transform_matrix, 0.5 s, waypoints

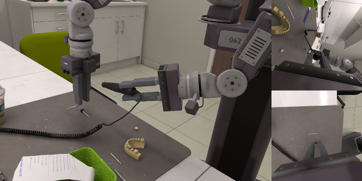R 432 -508 47, 0 0 -100, -98 18 0, 20. L 458 -342 129, 21 -95 -24, 9 -23 97, 26. Camera 966 -87 393, -83 -37 -42, -44 90 7
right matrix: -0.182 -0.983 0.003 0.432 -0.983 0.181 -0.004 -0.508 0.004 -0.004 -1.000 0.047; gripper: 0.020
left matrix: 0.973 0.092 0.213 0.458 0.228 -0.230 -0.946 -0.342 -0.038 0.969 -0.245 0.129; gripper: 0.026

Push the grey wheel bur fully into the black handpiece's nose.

right matrix: -0.439 -0.899 -0.003 0.436 -0.899 0.439 -0.001 -0.503 0.002 0.002 -1.000 0.049
left matrix: 0.973 0.092 0.213 0.458 0.228 -0.228 -0.947 -0.342 -0.039 0.969 -0.242 0.129; gripper: 0.000
